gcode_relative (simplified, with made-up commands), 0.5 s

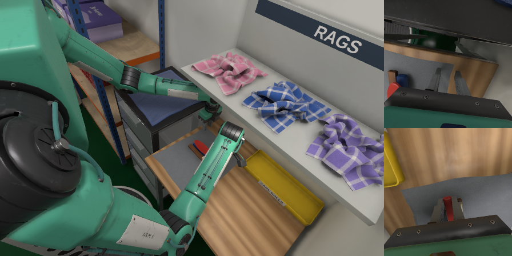R 564 -138 841, 0 0 -100, -98 -20 0, 19. L 636 77 829, -1 0 -100, 98 20 -1, 32. Base. Camera 188 -430 1575, 38 54 -76, 87 -48 9

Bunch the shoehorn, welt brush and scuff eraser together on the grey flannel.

T1 G91 G1 X-2.2 Y4.3 Z-8.5 A0.0 B0.0 C0.0 S0.0
T2 G91 G1 X0.0 Y0.0 Z0.0 A0.0 B0.0 C0.0 S32.5
